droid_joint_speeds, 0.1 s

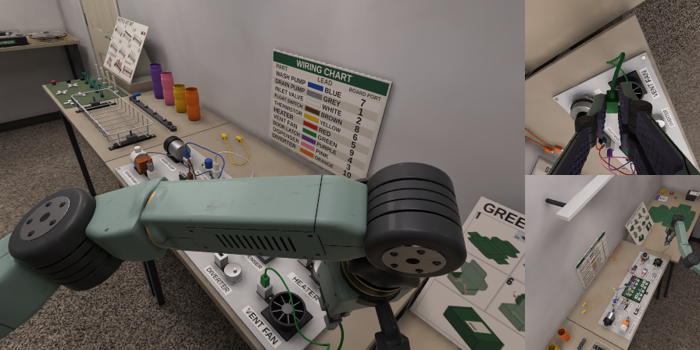R joints 3 112 85 54 91 112 65, 798 -278 1053, 18 22 -96, -86 51 -4, 12. Torso joints 619. Base. Camera 546 -383 1450, 56 60 -57, 74 -67 3

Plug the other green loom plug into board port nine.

[0.00, 0.00, 0.00, 0.00, 0.00, 0.00, 0.00, 1.00, 0.000, 0.000, 0.000, 0.00]
